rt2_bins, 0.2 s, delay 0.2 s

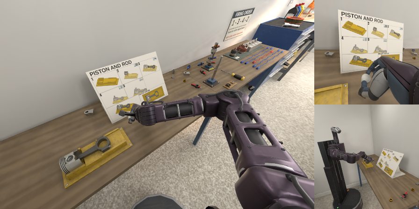R 488 71 118, 7 50 -86, 99 -12 1, 10, tips 15 23 91, 15 54 92, 5 38 53, -8 35 47, -18 35 43. Base. Camera 131 -12 569, 68 -9 -72, -13 -99 0

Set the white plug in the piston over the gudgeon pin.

0 109 161 129 129 128 145 255 128 128 128 128 128 128 128 128 128 128 128 128 128 128 128 128 128 128
